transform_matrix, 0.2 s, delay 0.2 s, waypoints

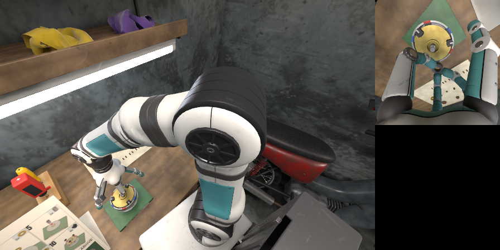R 377 205 128, 1 0 -100, 99 12 1, 19, tips 0 -17 132, 89 -29 145, 10 14 131, -10 14 132, -90 -29 145. Base. Camera 5 139 730, 56 -43 -71, -61 -79 0
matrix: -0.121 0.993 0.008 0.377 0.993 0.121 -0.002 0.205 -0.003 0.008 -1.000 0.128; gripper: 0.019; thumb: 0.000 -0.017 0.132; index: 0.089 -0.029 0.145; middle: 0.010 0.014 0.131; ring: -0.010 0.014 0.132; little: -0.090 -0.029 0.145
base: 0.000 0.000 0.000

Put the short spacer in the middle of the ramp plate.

matrix: -0.119 0.993 -0.002 0.345 0.993 0.119 0.000 0.211 0.000 -0.002 -1.000 0.129; gripper: 0.004; thumb: 0.000 -0.009 0.125; middle: 0.005 0.008 0.126; ring: -0.006 0.008 0.126; little: -0.089 -0.029 0.145
